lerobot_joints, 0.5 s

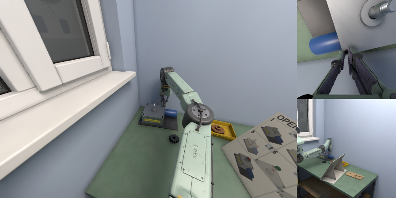R joints 15 101 -85 48 -87 98 -137, 903 106 101, 6 0 -100, 17 99 1, 8. Torso joints 603. Base. Camera 242 27 536, 82 26 -51, 30 -95 0
{"j1.pos": 15.2, "j2.pos": 101.0, "j3.pos": -84.8, "j4.pos": 47.9, "j5.pos": -87.3, "j6.pos": 98.5, "j7.pos": -137.0, "grip.pos": 7, "t1.pos": 602.9, "forward.pos": 0.0, "left.pos": 0.0, "turn_left.pos": 0.0}

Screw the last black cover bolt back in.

{"j1.pos": 16.4, "j2.pos": 100.4, "j3.pos": -83.5, "j4.pos": 49.8, "j5.pos": -88.4, "j6.pos": 99.3, "j7.pos": -69.5, "grip.pos": 6, "t1.pos": 603.6, "forward.pos": -0.1, "left.pos": 0.0, "turn_left.pos": 0.0}
